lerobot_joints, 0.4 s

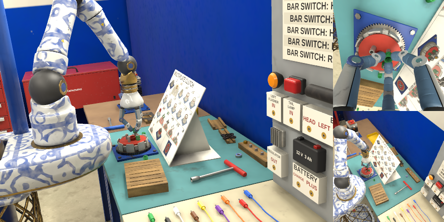R joints -60 30 -27 127 28 28 26, 348 214 889, 0 -1 -100, 97 -25 1, 11, tips 0 -15 146, 12 7 145, -11 6 145. Torso joints 575. Base. Camera 111 -1178 1355, 25 93 -28, 96 -28 -9
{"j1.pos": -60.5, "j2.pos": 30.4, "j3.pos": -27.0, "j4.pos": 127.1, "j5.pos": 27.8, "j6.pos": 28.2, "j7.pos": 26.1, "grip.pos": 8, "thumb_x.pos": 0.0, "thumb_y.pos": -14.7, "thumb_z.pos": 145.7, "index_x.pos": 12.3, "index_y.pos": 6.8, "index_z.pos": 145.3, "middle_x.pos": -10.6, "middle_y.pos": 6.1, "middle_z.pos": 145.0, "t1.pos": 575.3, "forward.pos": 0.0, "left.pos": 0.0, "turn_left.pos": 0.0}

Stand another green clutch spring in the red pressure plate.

{"j1.pos": -59.0, "j2.pos": 32.1, "j3.pos": -25.2, "j4.pos": 127.1, "j5.pos": 29.3, "j6.pos": 26.4, "j7.pos": 24.9, "grip.pos": 0, "thumb_x.pos": 0.0, "thumb_y.pos": -3.4, "thumb_z.pos": 140.2, "index_x.pos": -1.1, "index_y.pos": -3.0, "index_z.pos": 136.8, "middle_x.pos": 0.7, "middle_y.pos": 0.2, "middle_z.pos": 138.8, "t1.pos": 575.3, "forward.pos": 0.0, "left.pos": -0.1, "turn_left.pos": 0.0}
